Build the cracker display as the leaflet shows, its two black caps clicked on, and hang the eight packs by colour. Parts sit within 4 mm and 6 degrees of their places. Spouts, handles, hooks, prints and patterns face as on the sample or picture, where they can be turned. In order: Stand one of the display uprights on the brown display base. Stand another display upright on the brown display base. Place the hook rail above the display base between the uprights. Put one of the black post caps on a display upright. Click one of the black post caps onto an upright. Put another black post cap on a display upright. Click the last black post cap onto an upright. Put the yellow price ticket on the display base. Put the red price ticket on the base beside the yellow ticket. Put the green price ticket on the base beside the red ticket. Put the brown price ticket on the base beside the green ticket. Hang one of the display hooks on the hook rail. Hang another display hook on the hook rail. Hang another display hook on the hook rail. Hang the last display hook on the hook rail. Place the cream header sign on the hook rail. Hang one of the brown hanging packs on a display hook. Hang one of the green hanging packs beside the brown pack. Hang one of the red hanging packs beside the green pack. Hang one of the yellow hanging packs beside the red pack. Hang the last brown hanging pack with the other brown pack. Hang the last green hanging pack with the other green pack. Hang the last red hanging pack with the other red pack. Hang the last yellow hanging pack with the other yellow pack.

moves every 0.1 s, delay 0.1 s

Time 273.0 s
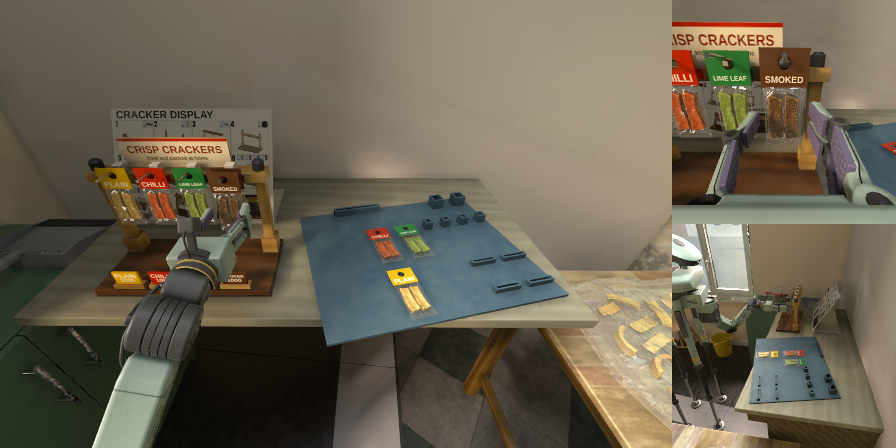C535 R447579367500501600600499500062e426642245 E480536

R517497494484500498500
R522497499481500497500
R522497500481499497500
R523496500481499497500
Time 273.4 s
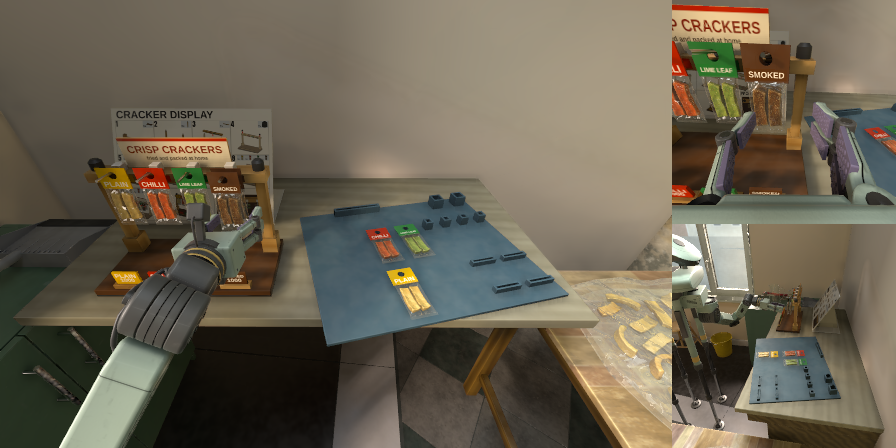C535 R454579363500522598600497501071e416628250 E480536

R524497501481499498500
R528497503481499498500
R532498505482499498500
R540499509482499498500
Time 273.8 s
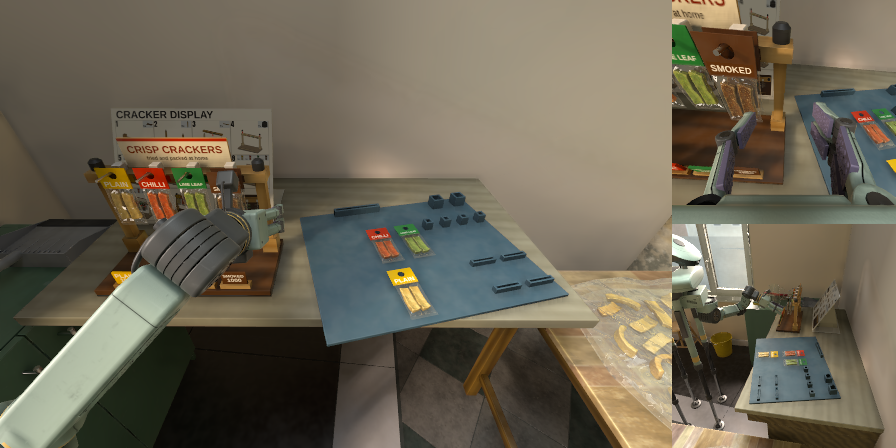C535 R465577363499548588600494504071e408604267 E480536

R545501513482498498500
R550502516482498498500
R551503517483499498500e527444547
R553503517484499498500e531444541
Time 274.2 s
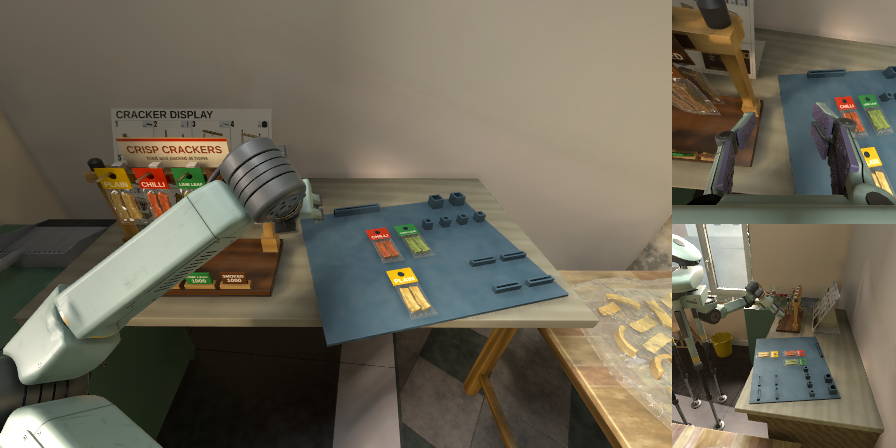C535 R483577368499569572599493508071e415583291 E480536

R551502517484498498500e536448537
R552504518484498498500e543461540
R550506518484498498500
R551510519484499498500
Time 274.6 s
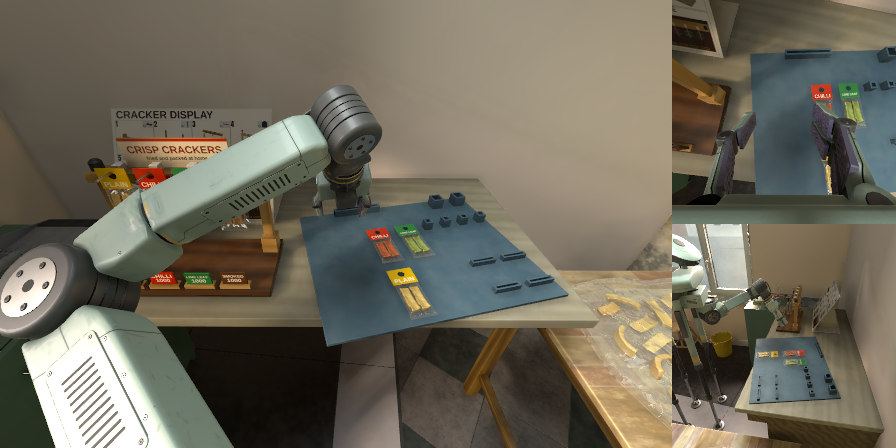C535 R505579376499585553599493513071e430561308 E480536

R549512519484499499500
R548515519484498499500e552486528
R547516520484498499500e555489525
R547518521484498499500
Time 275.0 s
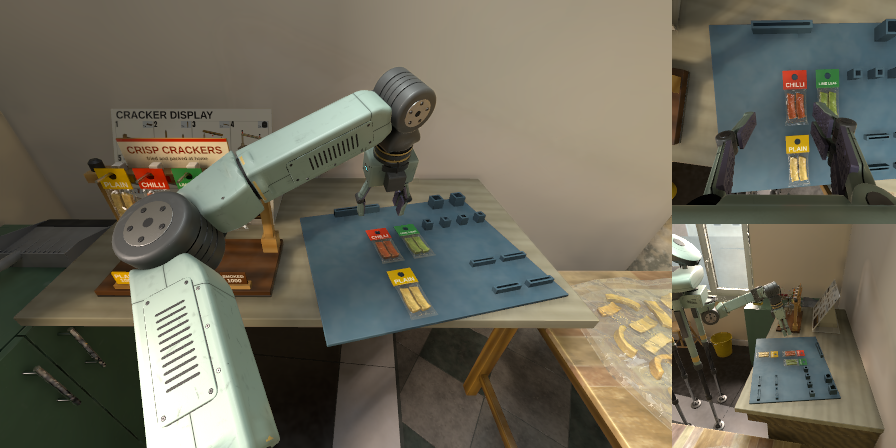C535 R526584384499595530598495517071e453556323 E480536

R546521520484498499500
R540525517487498499500
R533528515489499499500
R520530510493499499500
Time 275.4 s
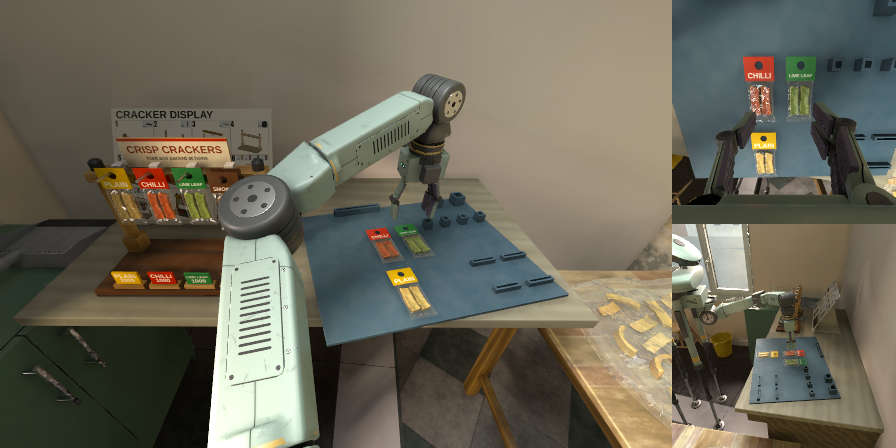C535 R546592392499600507598499521071e479557333 E480536

R510530506
R502524503500500500500
R500516501
R500508501
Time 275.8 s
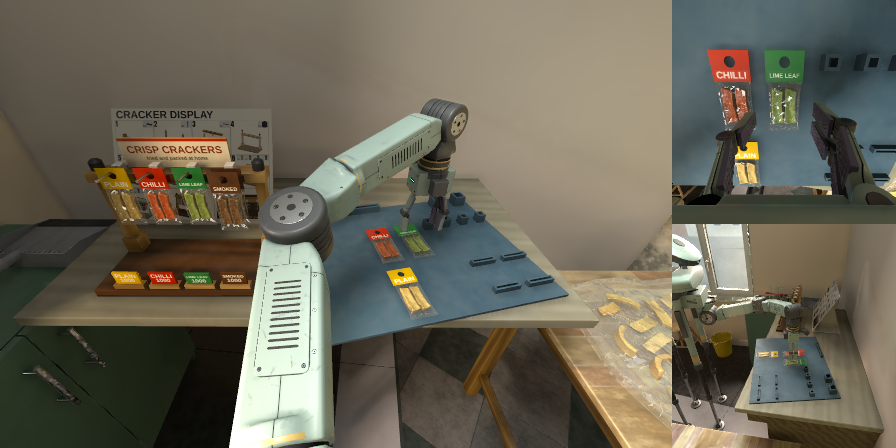C535 R552603394500600500598500522071e487563335 E480536

hold
hold
hold
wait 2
R500506500
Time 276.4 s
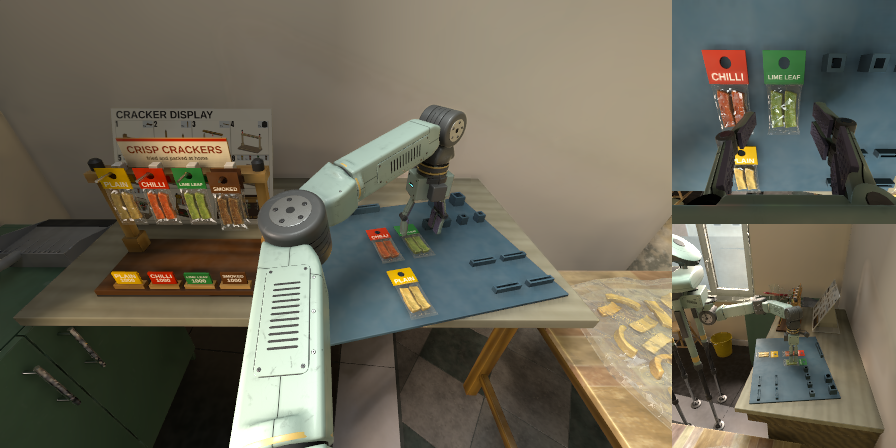C535 R552605395500600501598500522071e486564335 E480536

R500513500499500499500
R499520500
R500524500500500500500
R500520500
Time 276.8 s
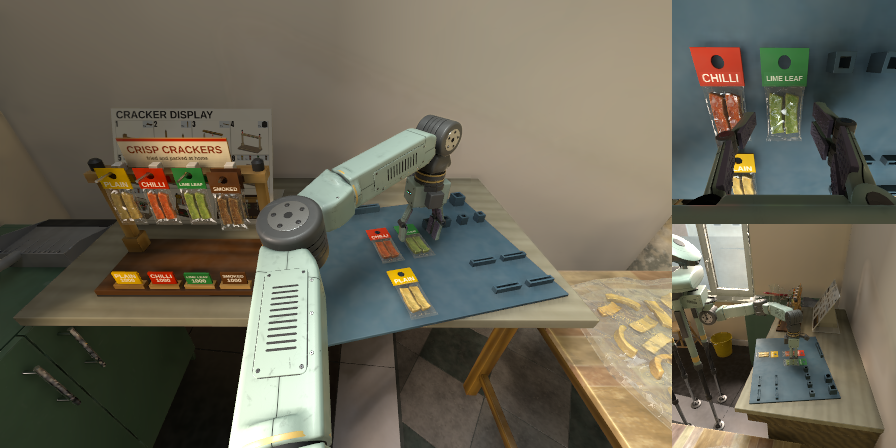C535 R551611395501600500598499522071e485566336 E480536

R500514500
R500506500
hold
hold
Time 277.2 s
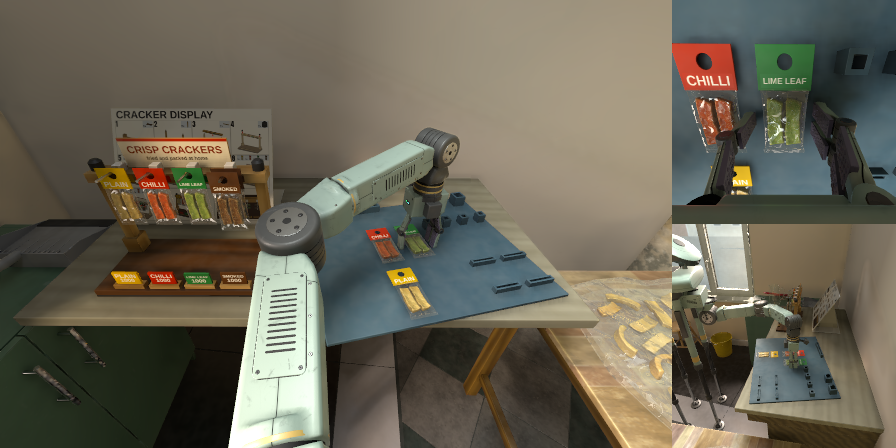C535 R552616395500600500598500522071e484569336 E480536

R500500500500500500485
hold
hold
hold
hold
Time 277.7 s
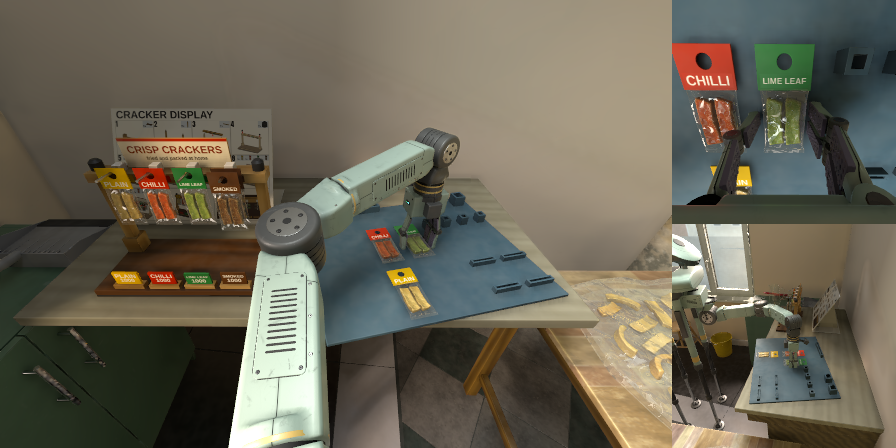C535 R552616395500600500598500522057e484569336 E480536

hold
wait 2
R500492500
R500483500
R498473499
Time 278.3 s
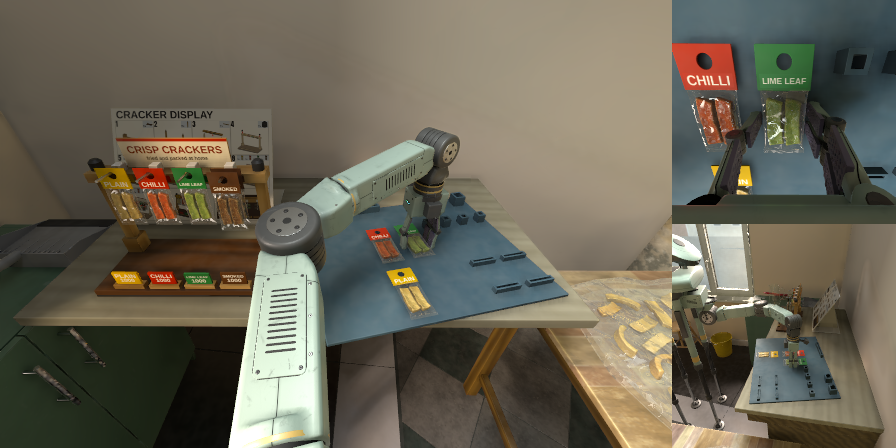C535 R552615394500600500598500522056e484569336 E480536

R496467497501500500500
R489465493504501500500
R480466489506501500500
R468471483509501500500e454487487
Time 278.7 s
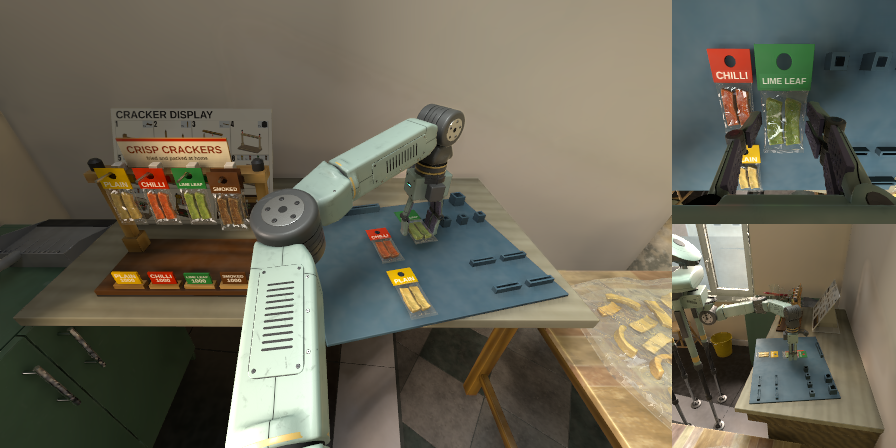C535 R549603393500600503598499521056e482562335 E480536

R460475477512502500500e443490482
R454478474514502501500e437491475
R453479474514502501500
R452482475513502501500
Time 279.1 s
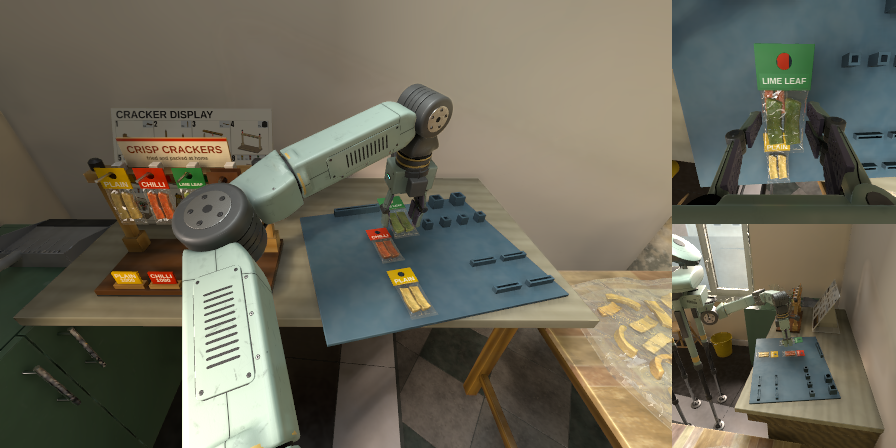C535 R534591384500598520598496519056e460557327 E480536

R451485476513502501500
R450488477513502501500
R449490477514502501500e450510457
R448492478514502501500
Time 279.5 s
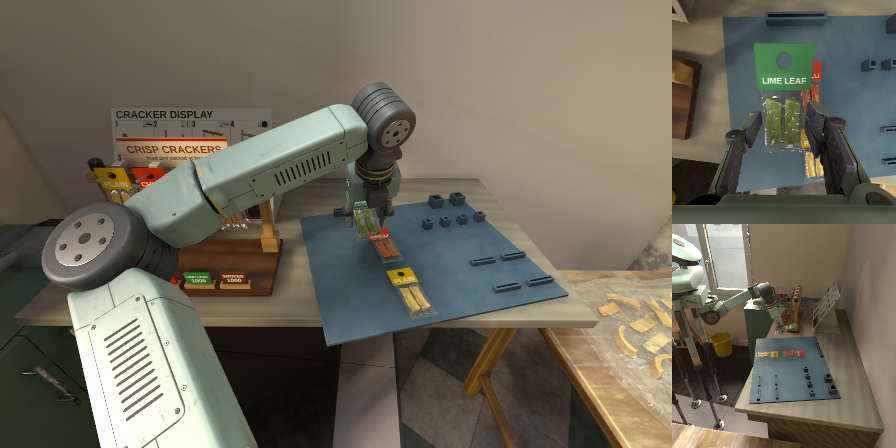C535 R513585374500592540599494515056e436555311 E480536

R446494479514501501500
R445495479514501501500
R448496480514501502500
R447496479514502502500
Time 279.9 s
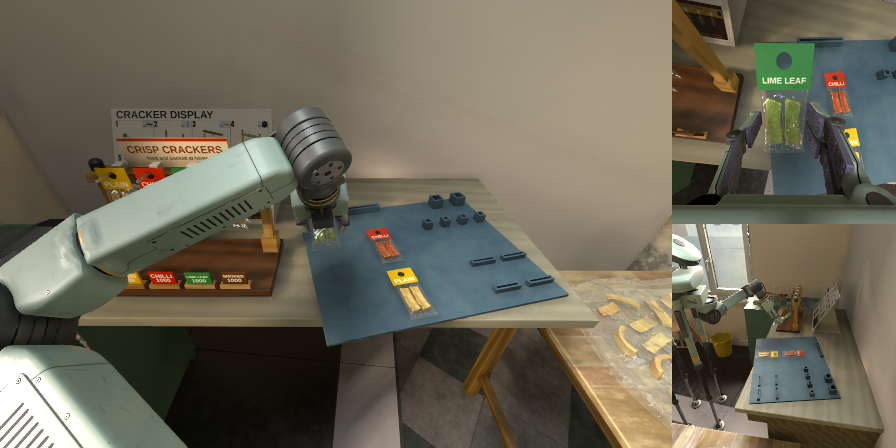C535 R491582365500581558599492511056e416563289 E480536

R447496479514502502500e474544436
R446496479514501501500
R448496481514501501500
R451496486516501502500
